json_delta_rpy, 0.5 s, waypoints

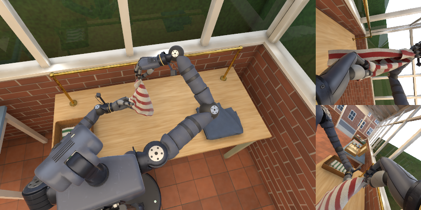R 465 -273 547, 8 42 -91, 18 89 42, 0, tips 15 38 125, 21 50 126, 4 49 125, -12 47 122, -27 49 109. L 444 -208 347, -64 -64 43, -58 77 28, 0, tips 15 -42 126, 25 -51 126, 4 -49 127, -13 -47 122, -28 -49 109. Base. Camera -104 -151 1273, 46 -19 -87, -32 -95 3

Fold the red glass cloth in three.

{"right": {"position": {"x": 5.9, "y": -0.4, "z": -3.1}, "rotation": {"roll": 0.2, "pitch": -0.1, "yaw": -3.1}, "thumb": {"thumb_x": 3.0, "thumb_y": 26.5, "thumb_z": -11.3}, "index": {"index_x": -1.4, "index_y": -16.1, "index_z": -7.3}, "middle": {"middle_x": 0.6, "middle_y": -6.2, "middle_z": -3.9}, "ring": {"ring_x": 0.0, "ring_y": 0.7, "ring_z": 0.0}, "little": {"little_x": -0.4, "little_y": 0.7, "little_z": 0.0}}, "left": {"position": {"x": 7.3, "y": 6.2, "z": 1.5}, "rotation": {"roll": 1.0, "pitch": -4.5, "yaw": -0.5}, "thumb": {"thumb_x": 3.0, "thumb_y": -28.8, "thumb_z": -11.8}, "index": {"index_x": -5.5, "index_y": 15.1, "index_z": -6.2}, "middle": {"middle_x": 0.5, "middle_y": 9.7, "middle_z": -5.3}, "ring": {"ring_x": 0.0, "ring_y": -0.8, "ring_z": 0.0}, "little": {"little_x": 0.1, "little_y": -0.4, "little_z": 0.0}}}
